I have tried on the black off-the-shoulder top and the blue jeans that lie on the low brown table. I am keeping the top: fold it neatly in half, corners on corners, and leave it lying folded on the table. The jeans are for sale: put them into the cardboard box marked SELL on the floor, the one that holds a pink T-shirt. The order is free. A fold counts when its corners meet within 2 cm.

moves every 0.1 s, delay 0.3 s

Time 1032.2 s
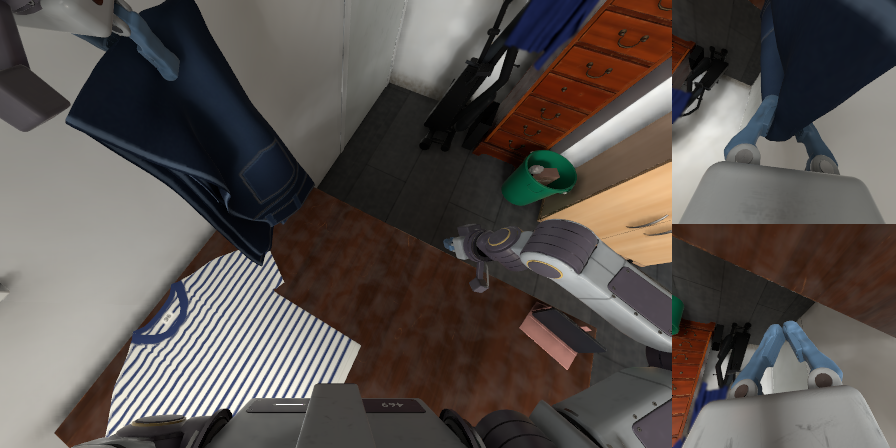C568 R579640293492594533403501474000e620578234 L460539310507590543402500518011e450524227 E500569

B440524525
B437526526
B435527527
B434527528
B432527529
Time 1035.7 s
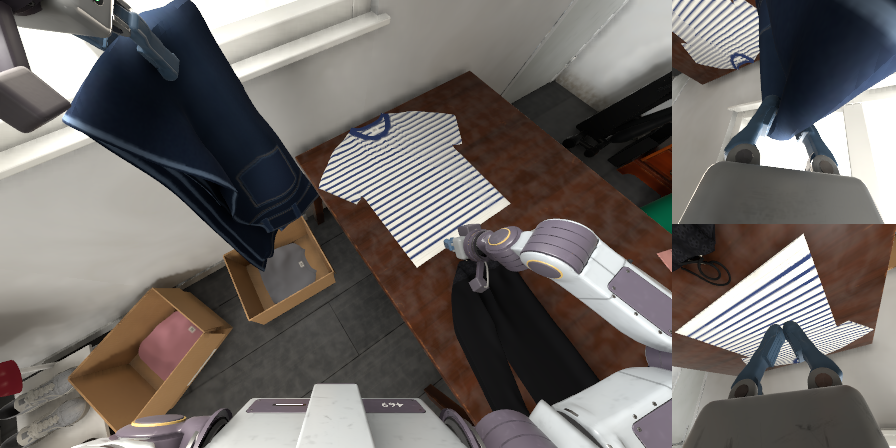C568 R579640292492594533403501474000e620578234 L460539310507590543402500518010e450524227 E500569

B480566534
B479569535
B479570535
B479571535
B479570536
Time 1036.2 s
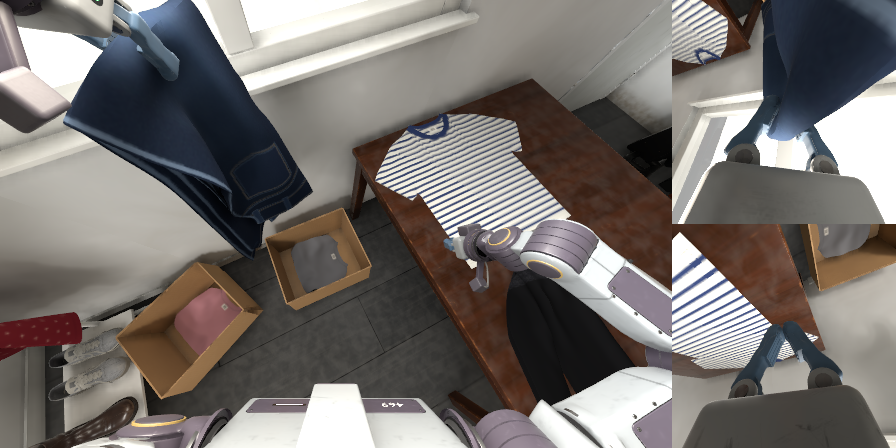C568 R579640293492594533403501474000e620578234 L460539310507590543402500518010e450524227 E500569

B479569536
B480568535
B481567534
B481564532
B482560530
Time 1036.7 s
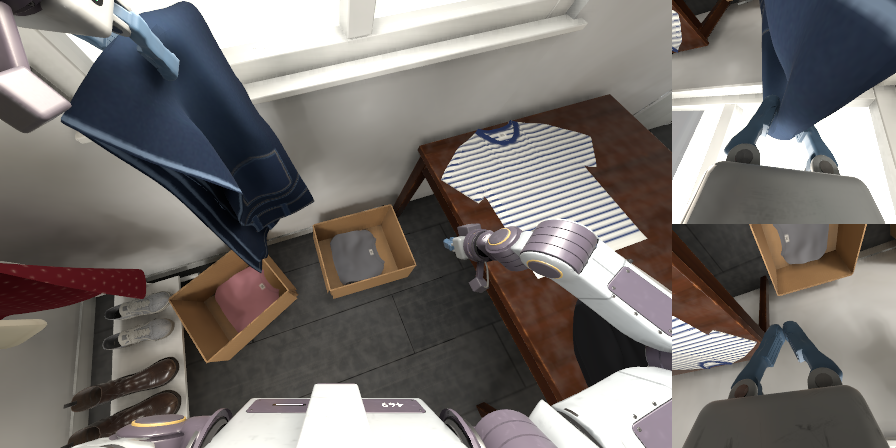C568 R579640293492594533403501474000e620578234 L460539310507590543402500518010e451524227 E500569

B483557529
B485553527
B486548524
B488542521
B490536519
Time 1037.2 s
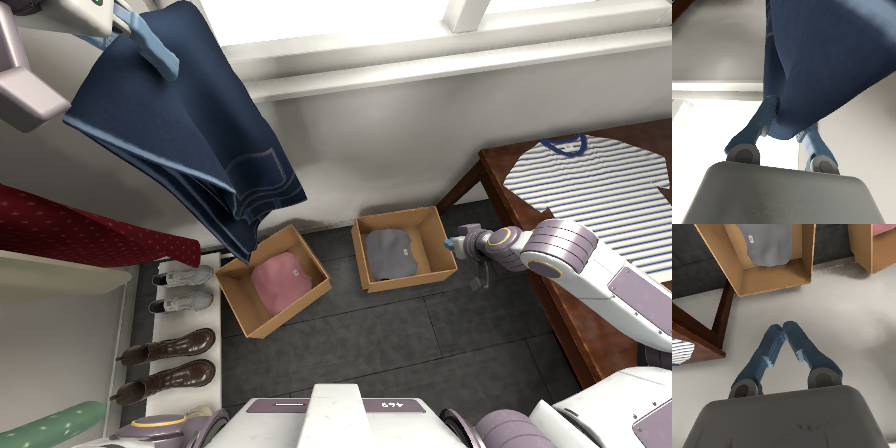C568 R579640292492594533403501474000e620578234 L460539310507590543402500518010e451524227 E500569

B492530516
B493524512
B495518509
B497511506
B499505502
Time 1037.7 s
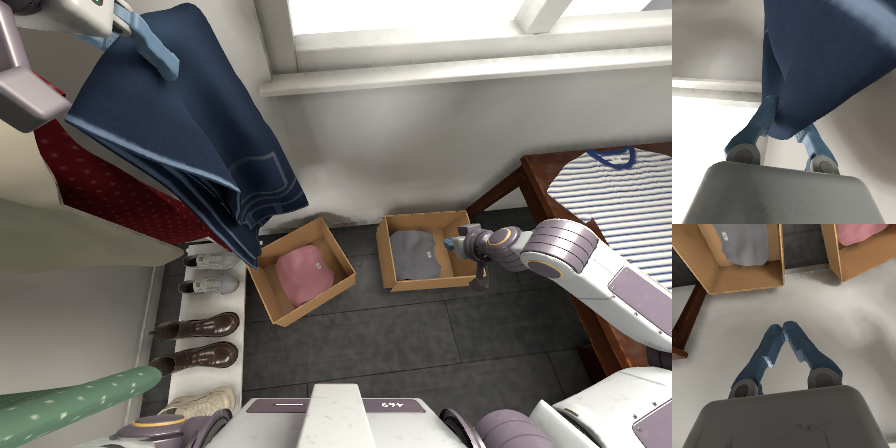C568 R579640292492594533403501474000e620578234 L460539310507590543402499518010e451524227 E500569

hold
hold
hold
hold
hold
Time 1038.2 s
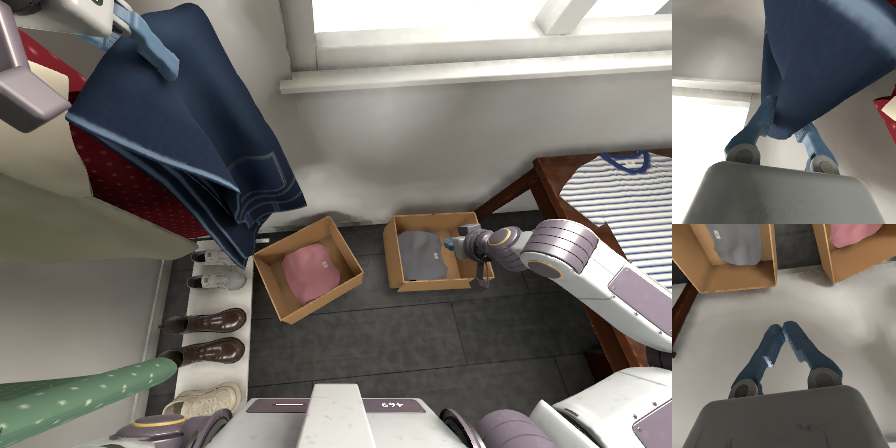C568 R579640292492594533403501474000e620578234 L460539310507590543402499518010e451524227 E500569

hold
hold
hold
hold
hold
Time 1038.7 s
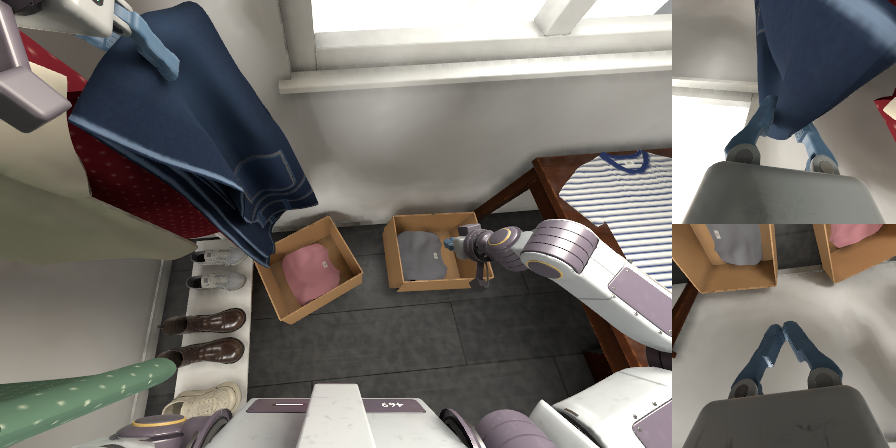C568 R579640292492594533403501474000e620578234 L460539310507590543402499518010e451524227 E500569

hold
hold
hold
hold
hold
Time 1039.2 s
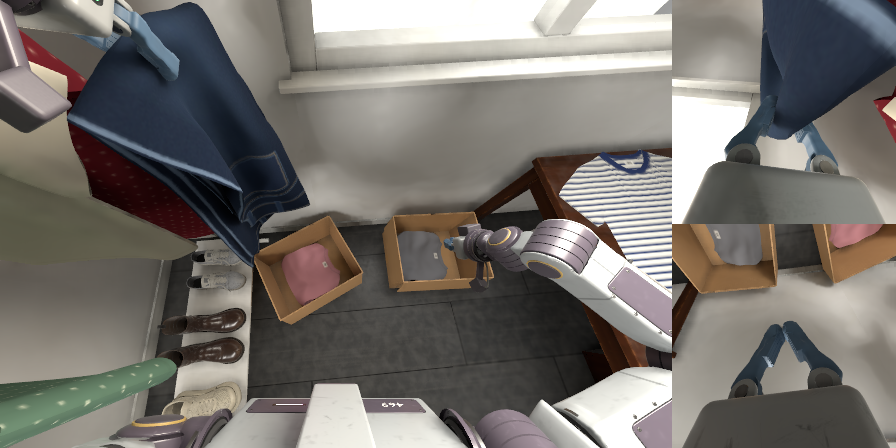C568 R579640292492594533403501474000e620578234 L460539310507590543402499518010e451524227 E500569

hold
hold
hold
hold
hold
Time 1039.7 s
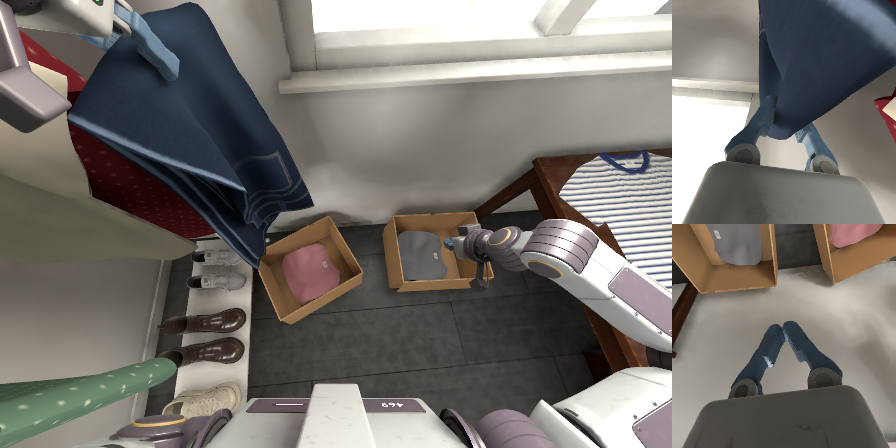C568 R579640292492594533403501474000e620578234 L460539310507590543402499518010e451524227 E500569

hold
hold
hold
hold
hold
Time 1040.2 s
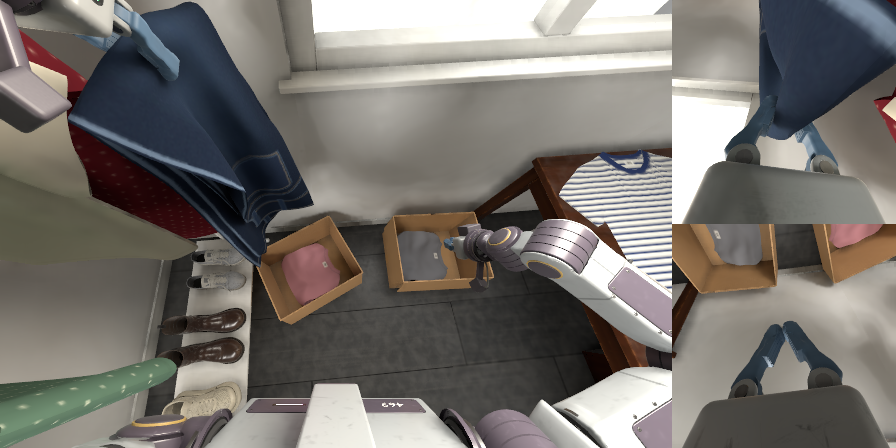C568 R579640292492594533403501474000e620578234 L460539310507590543402499518010e451524227 E500569

hold
hold
hold
hold
hold
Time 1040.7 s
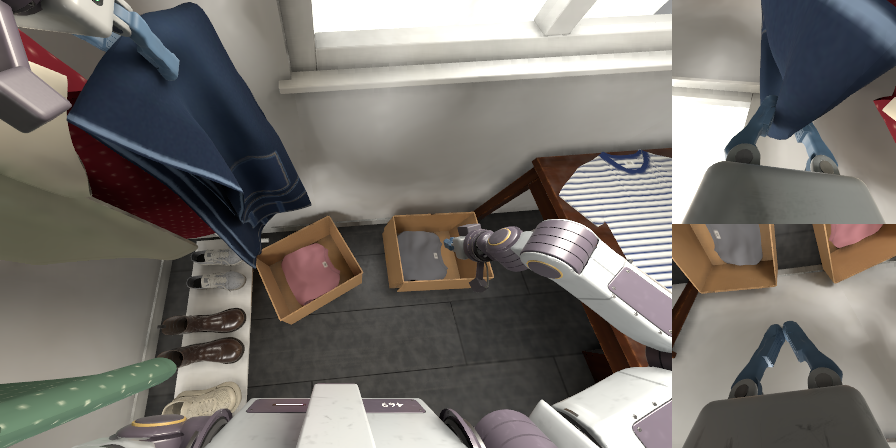C568 R579640292492594533403501474000e620578234 L460539310507590543402499518010e451524227 E500569

hold
hold
hold
hold
hold
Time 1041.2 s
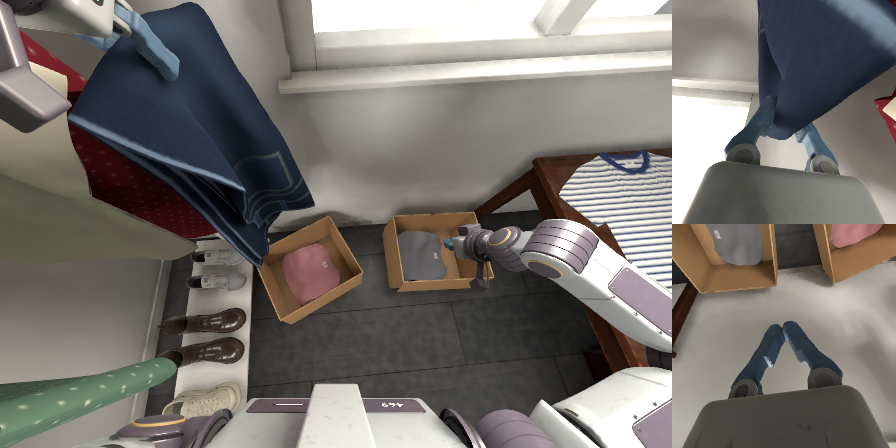C568 R579640292492594533403501474000e620578234 L460539310507590543402499518010e451524227 E500569

hold
hold
hold
hold
hold
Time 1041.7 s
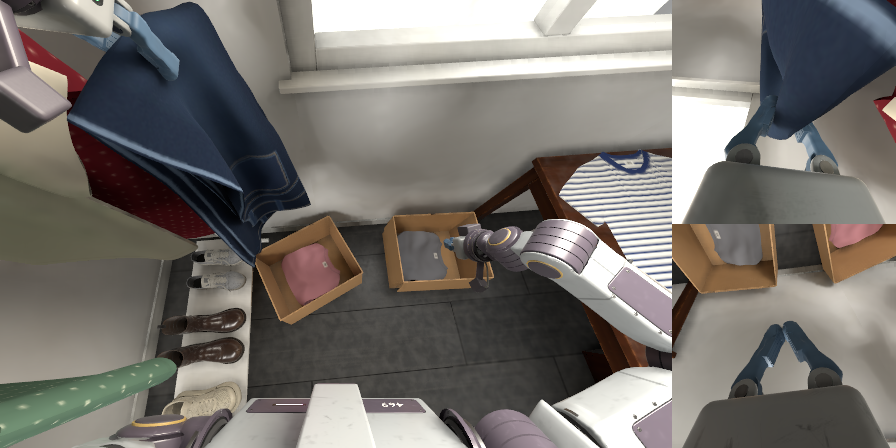C568 R579640292492594533403501474000e620578234 L460539310507590543402499518010e451524227 E500569

hold
hold
hold
hold
hold
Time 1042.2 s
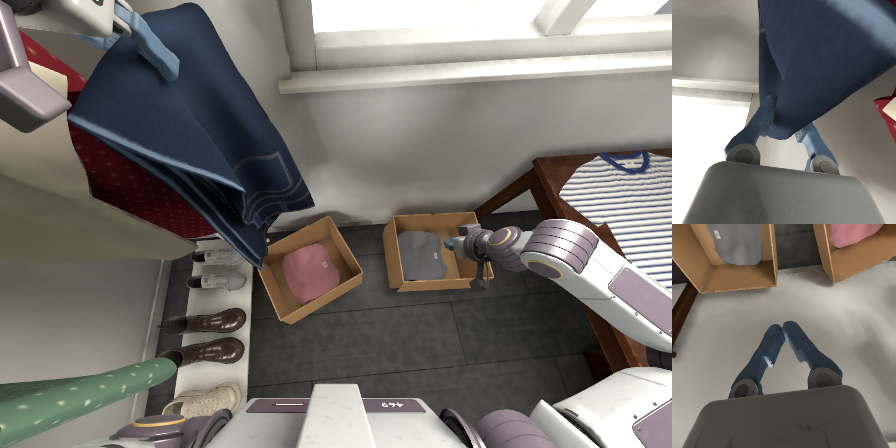C568 R579640292492594533403501474000e620578234 L460539310507590543402499518010e451524227 E500569

hold
hold
hold
hold
hold
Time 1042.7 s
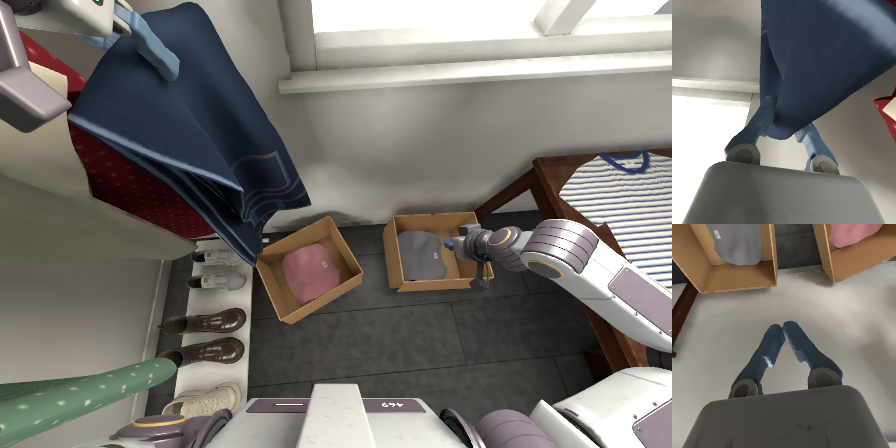C568 R579640292492594533403501474000e620578234 L460539310507590543402499518010e451524227 E500569

hold
hold
hold
hold
hold
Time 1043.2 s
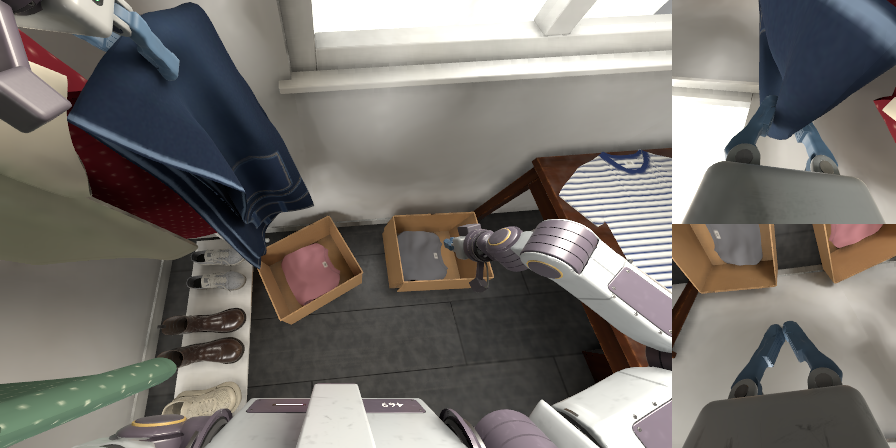C568 R579640292492594533403501474000e620578234 L460539310507590543402499518010e451524227 E500569

hold
hold
hold
hold
hold
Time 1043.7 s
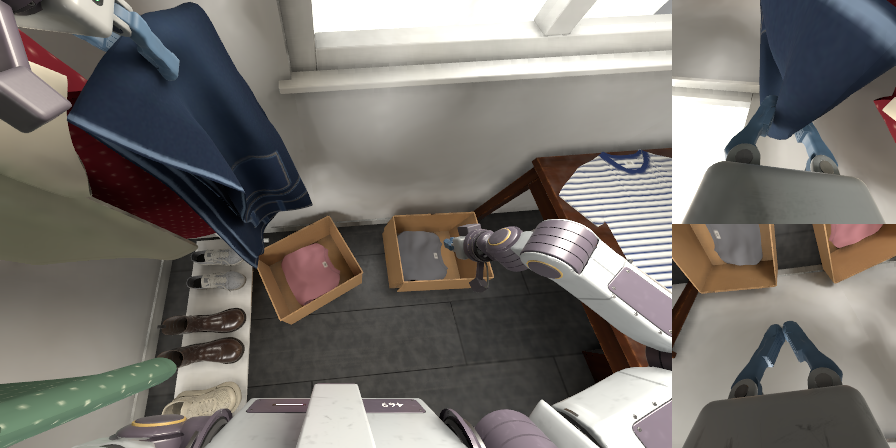C568 R579640292492594533403501474000e620578234 L460539310507590543402499518010e451524227 E500569

hold
hold
hold
hold
hold
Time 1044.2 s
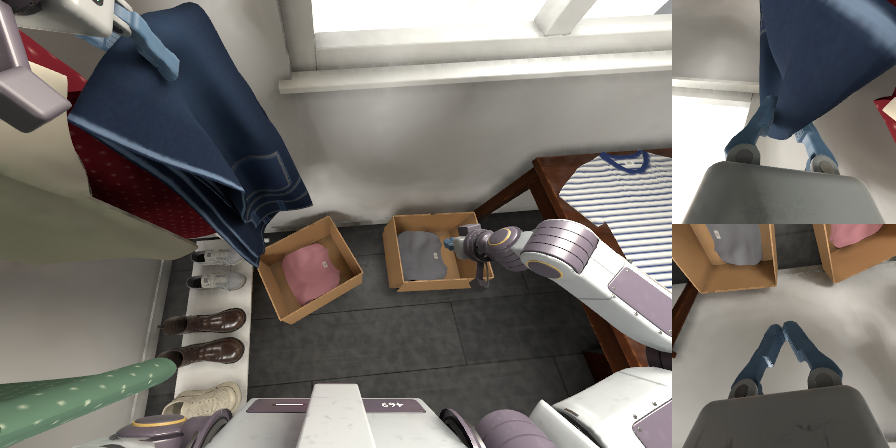C568 R579640292492594533403501474000e620578234 L460539310507590543402499518010e451524227 E500569

hold
hold
hold
hold
hold
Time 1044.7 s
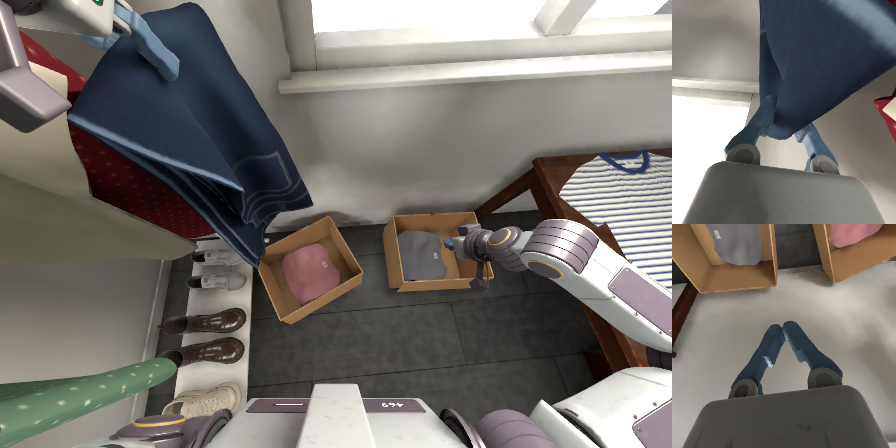C568 R579640292492594533403501474000e620578234 L460539310507590543402499518010e451524227 E500569

hold
R500501500 L500500500
R500504500e500504500 L500503500e500505500
R500509500e500509500 L500507500e500510501
R500515501e500516500 L500513500e501516501
R500520501e500521500 L500519500e501521501
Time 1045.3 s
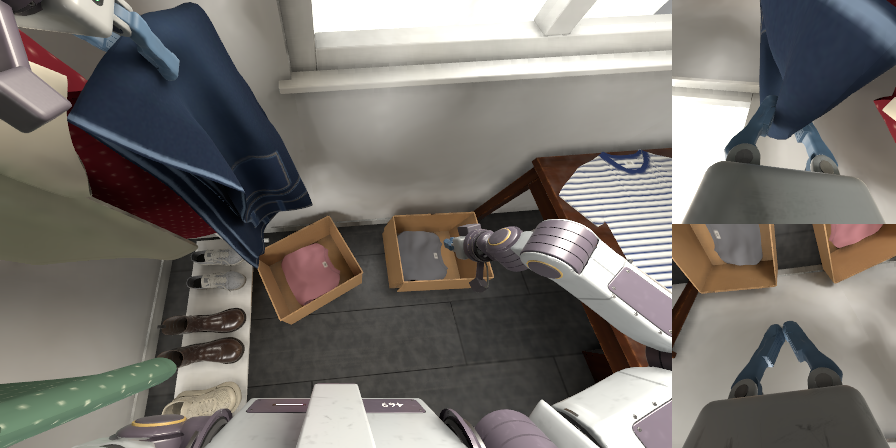C568 R579640292492594533403501474000e620578234 L460539310507590543402499518010e451524227 E500569

R500526501e500525500 L500524500e500525500
R500531500e500529500 L500529500e499527498
R499534500e500530500 L499532500e499528497
R499534500e500531500 L499532500e499528497
R499531500e500530500 L500530500e499528499
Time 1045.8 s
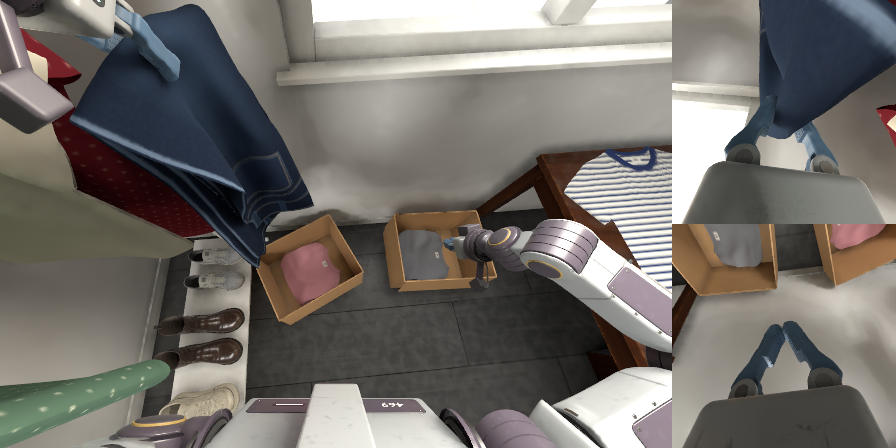C568 R579640293492594533403501474000e620578234 L460539310507590543402499518010e451524227 E500569

R500529500e500529500 L500528500e500528499
R500528500e500528500 L500527500e500528500
R500527501e500528500 L500526499e500528500
R500528501e500528500 L500526499e500528500
R500528501e500528500 L500526500e500528500
